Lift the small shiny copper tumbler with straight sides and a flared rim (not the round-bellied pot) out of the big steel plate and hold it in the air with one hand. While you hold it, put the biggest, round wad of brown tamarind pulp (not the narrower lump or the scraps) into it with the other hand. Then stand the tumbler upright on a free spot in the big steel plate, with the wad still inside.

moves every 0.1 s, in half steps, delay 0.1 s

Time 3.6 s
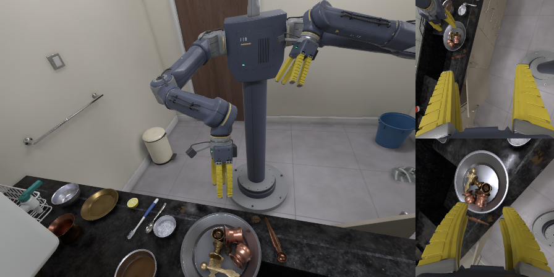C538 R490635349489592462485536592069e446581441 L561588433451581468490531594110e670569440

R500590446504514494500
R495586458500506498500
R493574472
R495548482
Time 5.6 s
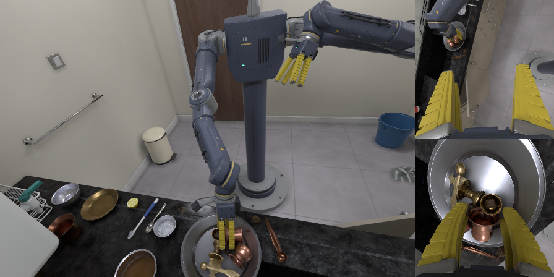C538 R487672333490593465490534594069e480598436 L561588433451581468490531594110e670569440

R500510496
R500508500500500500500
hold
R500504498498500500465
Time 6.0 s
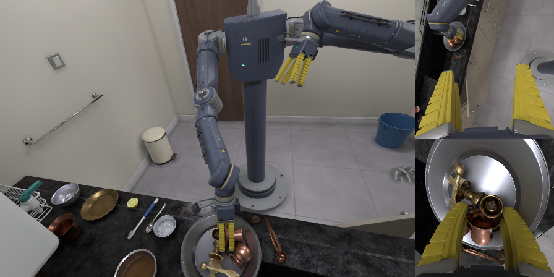C538 R487672332490593466490533594068e483597436 L561588433451581468490531594110e670569440

hold
hold
hold
hold
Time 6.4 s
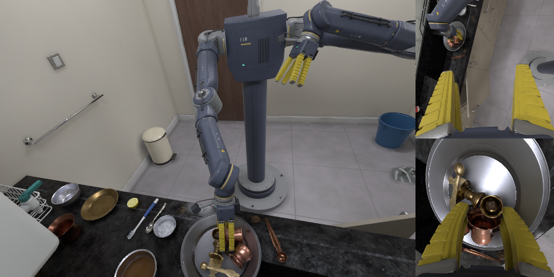C538 R487673332490593465490534594055e483597436 L561588433451581468490531594110e670569440

R500500500
hold
hold
R502498500 L500502498
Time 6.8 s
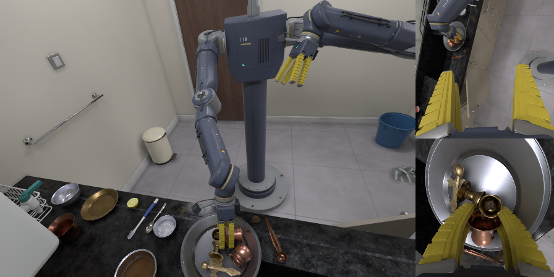C538 R487673332490593465490534593043e482598436 L561588433451581468490531594110e670569440

R504488500 L496508492
R508476500 L491518482502498500493
R512458504 L481534463506494500500
R516444504 L474550445506492500486
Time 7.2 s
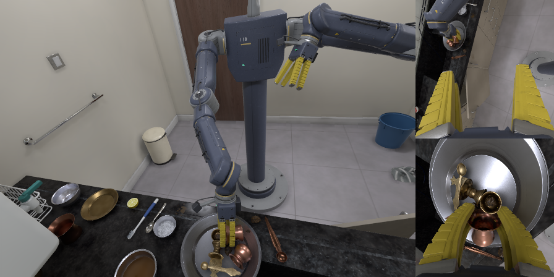C538 R489668333489593465490534593043e477597436 L559591429451581469488529595110e669572439

R514438506498492504500 L466562433506490500500
R512446508494482508500 L464566429508490502480
R502462510488474510500e424486512 L462568425508488502500
R494482510486468512500e424492516 L462570425508488500491
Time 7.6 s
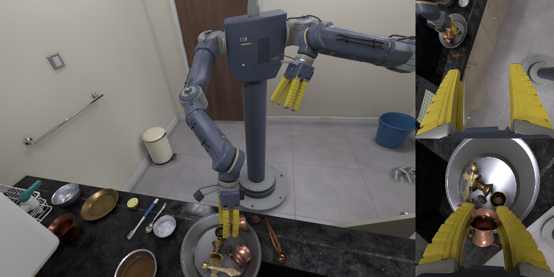C538 R491657334489590459478538590043e464592438 L551605414453583470481523595091e662582436

R490492510484466512500e429498520 L462570425506490500500
R490494510484466512500 L462570425506490502492
R490492510484466514500 L462568425506488502500
R492492508484466514500 L462570425508488500492
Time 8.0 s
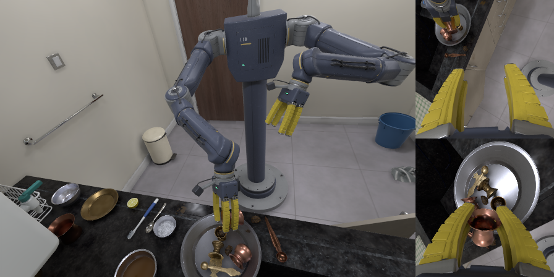C538 R489655337492583444450545574043e451592442 L542621397455585472473517595075e652590433

R492492508484466514500 L462570425508488500500
R490492510484468514500 L462568423506488502492
R490490510484468514500 L462568423506488502500
R492490508484466512500 L462568425508488502492
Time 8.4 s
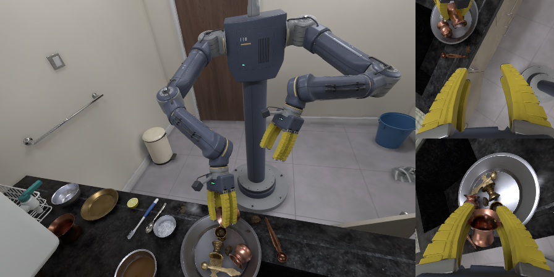C538 R487653338497576435432546557043e440593447 L535634383456586474466511594065e640598430

R492490508484466512500 L460570425508488502500
R490492510484466514500 L460570425506488500491
R492492510484466514500 L462568423506490500500
R492492510484466514500 L462568425506490500493
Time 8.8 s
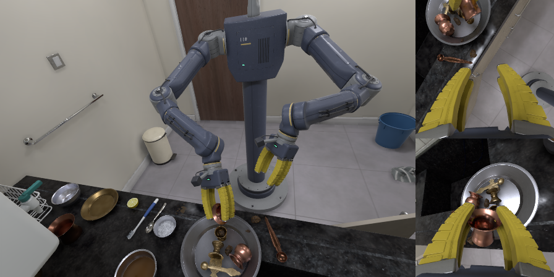C538 R485652340507568427416544533043e432594452 L527649367458588477460505591051e624603428

R490490510484466514500 L464564429506488502500
R490490510484468514500 L468556437504490502497
R492490510484466514500 L477540453502492500500
R492492510484466514500e469488519 L485524470500494500500
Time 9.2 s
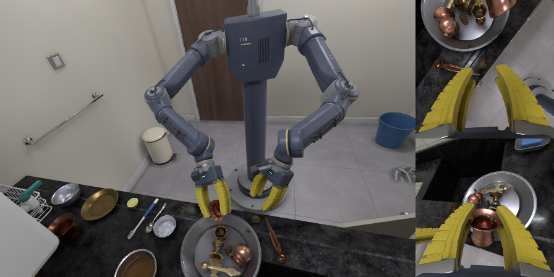C538 R483650342519561423407537507043e425595457 L521661354459588479454500589045e607605428

R492490510484466512500e471482517 L492508486
R492490510484466512500e474480515
R490492510484468514500e478476511 L500500498
R492492510484468514500e482466505 L500500498500500500500
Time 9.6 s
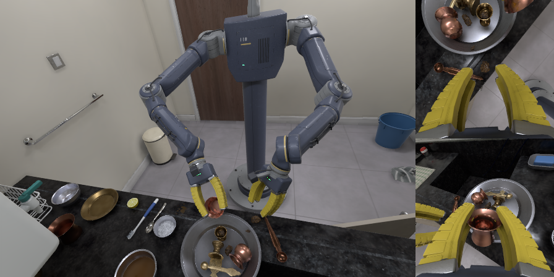C538 R481648344533553422406525477043e419591460 L520662352459588478453500588045e604605428

R494490510486466514500e486454500 L500500500
R494492512486466514500e494438492
R492492512484466514500
R492492510484466514500
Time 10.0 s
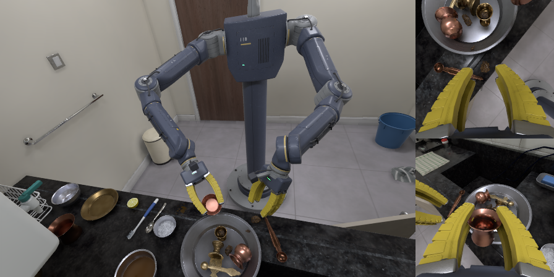C538 R480646346545548425412514455043e417580459 L520662353459588478453500588045e604605428

R492490510486470514500
R492490510488472512500
R494496508492480510500
R498498504496486506510
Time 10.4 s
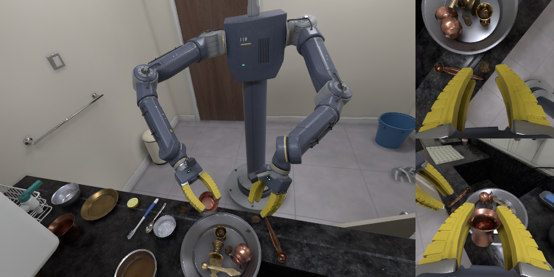C538 R478645348556546431422501437043e420569456 L520662353459588478453500588045e604605428

hold
hold
hold
R500500500500500500490
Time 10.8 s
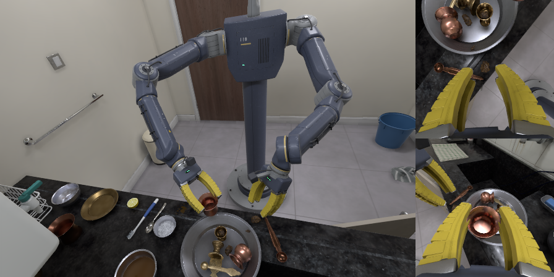C538 R478644348557546432423500436055e421568455 L520662353459588478453500588045e604605428

hold
hold
hold
R500500500500500500496
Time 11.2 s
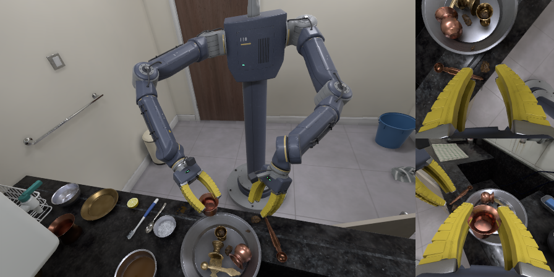C538 R478644348557546432423500436048e421568455 L520662353459588478453500588045e604605428

hold
R500500500500500500494
hold
hold
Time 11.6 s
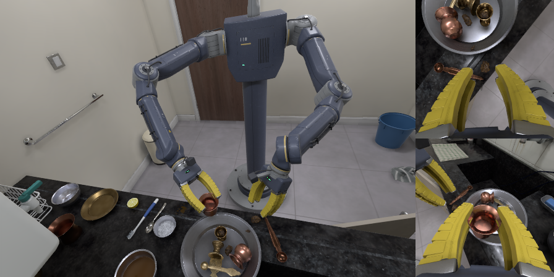C538 R478645348557546432423500436047e421568455 L520662353459588478453500588045e604605428

L494512496
L488524492
L478542489
L474550485
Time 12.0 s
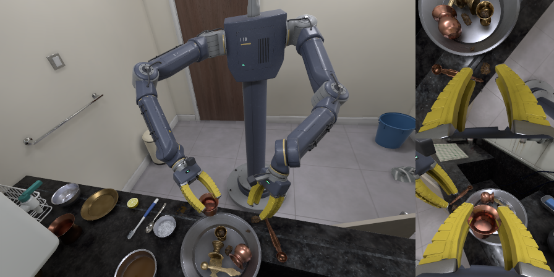C538 R478645348557546432423500436047e421568455 L518666351458588478453500588045e599607429

L476548487
L482536491
L488526494
L490520494
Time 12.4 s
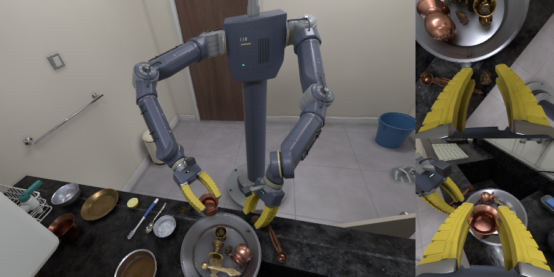C538 R478645348557546432423500436047e421568455 L514675349458588478453500588045e588608431

L492512496
hold
hold
L500500500500500500464
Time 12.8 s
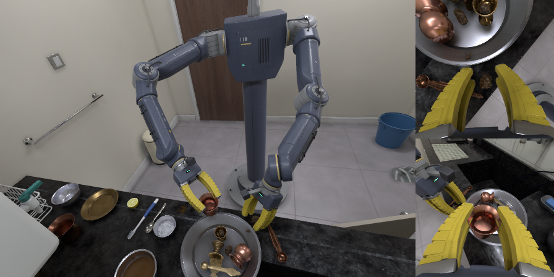C538 R478645348557546432423500436047e421568455 L513676348459588478453500588045e585608431

hold
hold
hold
hold
hold
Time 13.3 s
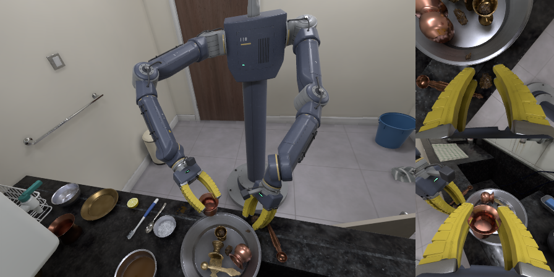C538 R478645348557546432423500436047e421568455 L513676348459588478453500588023e585608431

hold
L500500500500500500497
hold
Re506492496
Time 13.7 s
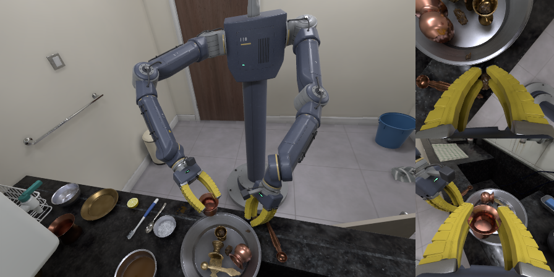C538 R478645348557546432423500436047e421568455 L513676348459588478453500588007e585608431

Re512484490
Re516478488
Re518476487
Re520476487
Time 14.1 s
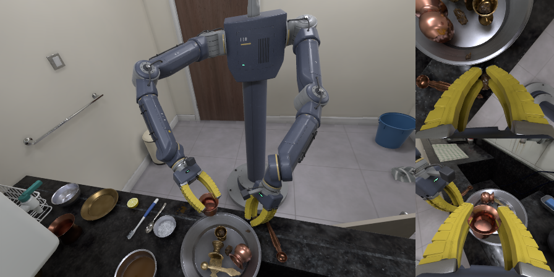C538 R478644348557546432423500436047e424564453 L513676348459588478453500588007e585608431

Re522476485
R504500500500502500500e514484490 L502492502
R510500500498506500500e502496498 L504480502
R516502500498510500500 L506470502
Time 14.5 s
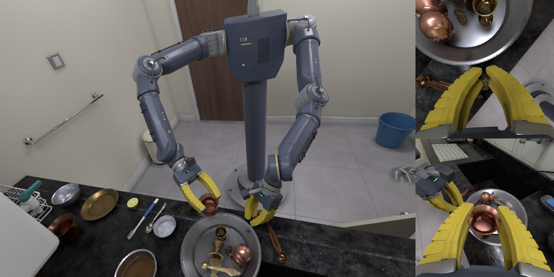C538 R479644348557545431423500437047e426561451 L513675349459588478453500588007e587607431

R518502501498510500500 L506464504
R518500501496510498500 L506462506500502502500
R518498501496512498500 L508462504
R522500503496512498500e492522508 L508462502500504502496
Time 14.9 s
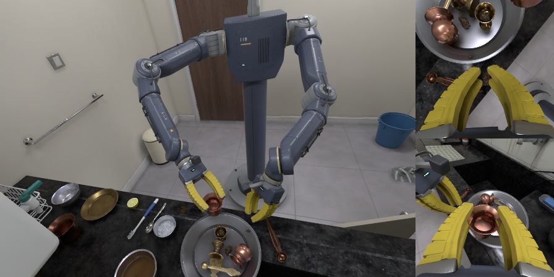C538 R482645348551544426418500443047e422567454 L514668350458588478453500588011e594605429

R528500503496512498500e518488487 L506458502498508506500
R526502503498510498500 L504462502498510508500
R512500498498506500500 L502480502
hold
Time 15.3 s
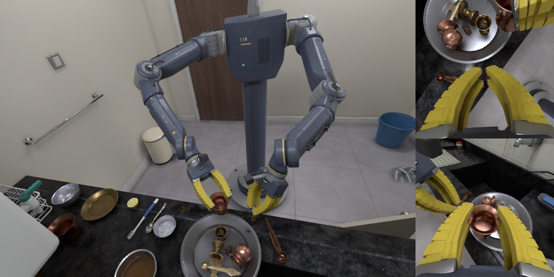C538 R488645349546541422414500449047e426565452 L516660350454586479458500591009e599604428

hold
hold
R500500500 L504502504500498498534
L508504508500496498500
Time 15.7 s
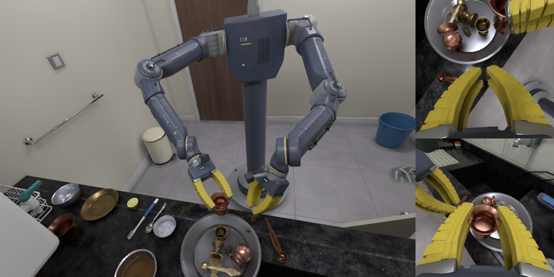C538 R487645349546541421414499449047e426565452 L515660350454586479458500591014e599604428

L514508512502496496500
L516510512502494496500
L514508512502494496500
L512506510502496496500
